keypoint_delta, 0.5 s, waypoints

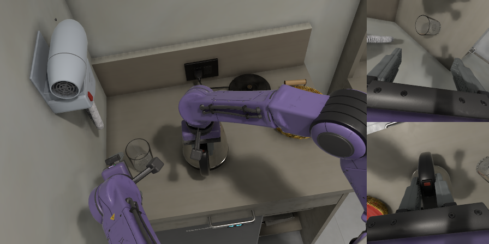R -39 859 494, -1 100 0, -100 -1 -5, 29. L -219 759 374, -14 78 61, 35 62 -71, 94. Camera 1023, -9 82 56, 99 11 0

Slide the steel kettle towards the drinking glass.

R543499536470500511535501489 L519554515495459590414445477
